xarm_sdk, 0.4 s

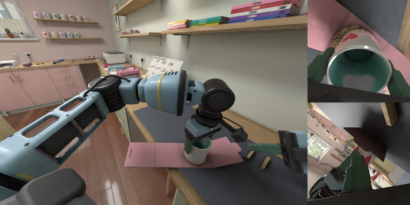R 579 -143 944, -10 93 -36, -50 -36 -79, 0. L 500 25 932, 0 0 -100, -80 60 0, 79. Base. Camera 214 45 1263, 74 43 -52, 50 -87 0
right.set_servo_cartesian([579.0, -143.5, 944.2, -114.6, 29.8, -6.4])
right.set_gripper_position(0)
left.set_servo_cartesian([500.5, 25.5, 931.8, -179.9, 0.1, -126.6])
left.set_gripper_position(611)
base.move(0.0, 0.0, 0.0)

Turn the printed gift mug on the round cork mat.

right.set_servo_cartesian([579.2, -143.5, 944.5, -114.6, 29.8, -6.4])
left.set_servo_cartesian([505.1, 25.1, 936.9, -179.7, -0.1, -130.0])
left.set_gripper_position(495)
base.move(-0.1, 0.0, 0.0)
